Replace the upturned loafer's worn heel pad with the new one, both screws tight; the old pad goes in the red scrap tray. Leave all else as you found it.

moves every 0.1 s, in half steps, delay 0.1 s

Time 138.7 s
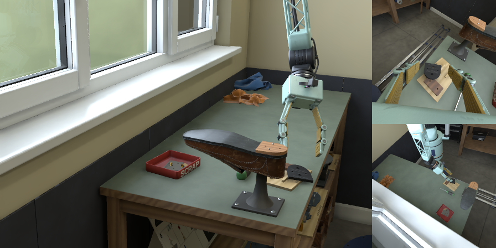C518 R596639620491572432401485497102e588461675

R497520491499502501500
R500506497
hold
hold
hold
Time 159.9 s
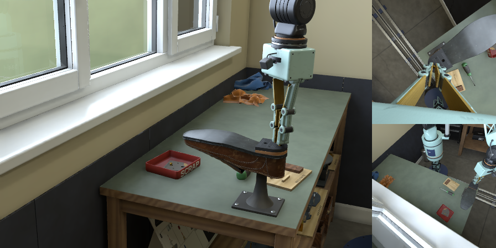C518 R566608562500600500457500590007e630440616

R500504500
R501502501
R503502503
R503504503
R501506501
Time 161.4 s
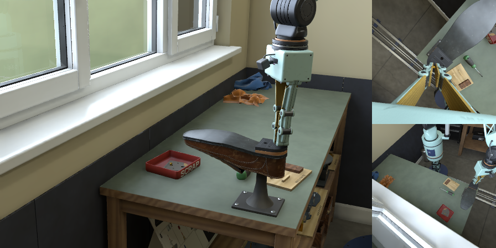C518 R567609562500600500485500599007e630440616

R500502500500580500500
R500502500500578500500
R500502500500578500500
R500502500500578500500
R499502501499578499500
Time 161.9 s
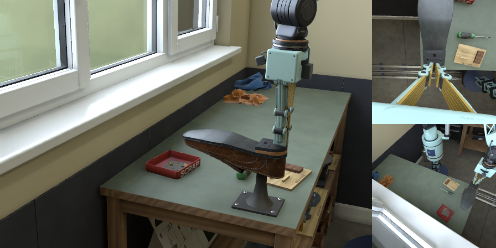C518 R567609562499600500555500584007e631440615

R499502501499578499500
R499502501500578500500
R500502500503578500500
R500502500501578499500
R500502500499578499500
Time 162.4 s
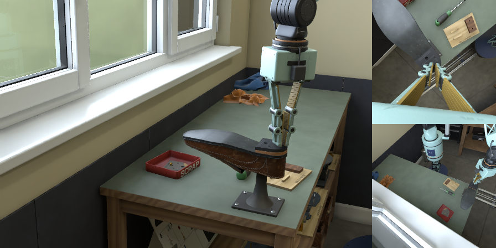C518 R566609562500600501596500526007e630440615

R499502501497578500500
R499502501500578500500
R499502501503576500500
R500502500501576499500
R500502500500578500500
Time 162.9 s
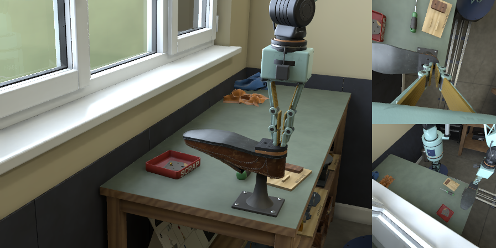C518 R566609562500600500590500456007e630440615

R500502500500578500500
R500502500500578500500
R501502501500578500500
R501502501499578499500
R500502500500576497500
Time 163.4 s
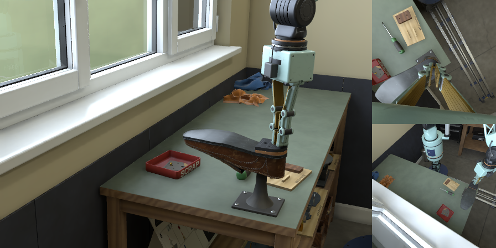C518 R566609562499600500538500407007e630440615

R500502500501576499500
R500502500501578501500
R501502501499578501500
R500502500499578499500
R500502500500578497500
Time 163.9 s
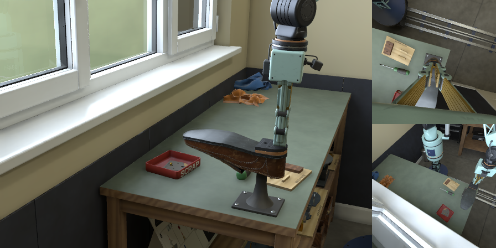C518 R566609562499600499467499406007e630440615

R500502500501578499500
R500502500501576501500
R500502500499576501500
R500502500499578499500
R500502500499578499500
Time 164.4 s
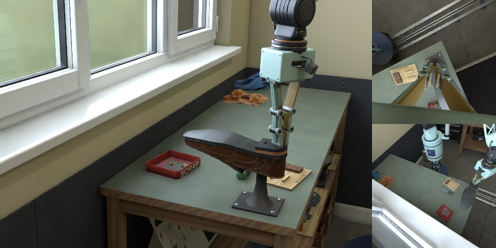C518 R566609563499600500413500451007e630440615

R500502500501578499500
R500502500501578501500
R500502500500578500500
R500502500497578500500
R500502500500578500500
